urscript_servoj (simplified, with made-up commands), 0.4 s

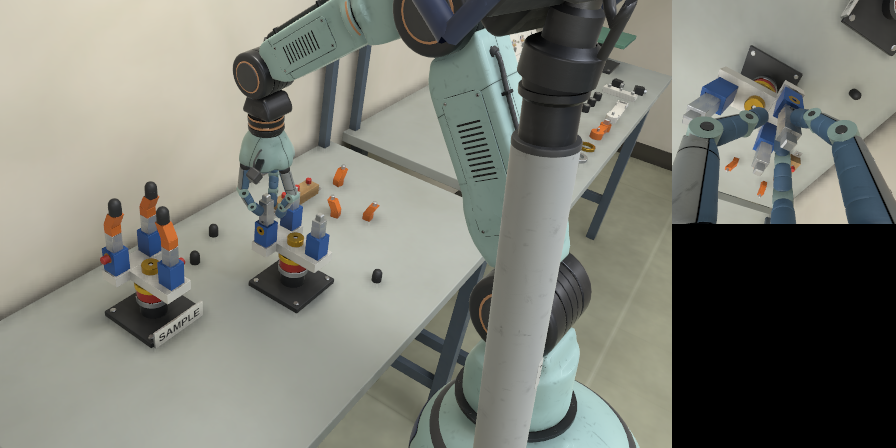R joints 6 17 101 -3 55 -2, 453 -63 987, -4 -6 -100, 100 -4 -4, 24, tips 0 -26 146, 16 7 148, -15 7 148. Torso joints 253. Base. Camera -135 672 1609, 43 -70 -57, -81 -58 11
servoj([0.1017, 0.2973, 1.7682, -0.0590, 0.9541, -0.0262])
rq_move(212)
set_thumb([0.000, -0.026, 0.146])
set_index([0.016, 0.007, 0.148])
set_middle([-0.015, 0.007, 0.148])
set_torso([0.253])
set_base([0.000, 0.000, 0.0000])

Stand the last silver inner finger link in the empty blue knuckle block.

servoj([0.1180, 0.2993, 1.7980, -0.0243, 0.9069, -0.0628])
rq_move(238)
set_thumb([0.000, -0.027, 0.147])
set_index([0.009, 0.006, 0.146])
set_middle([-0.008, 0.005, 0.145])
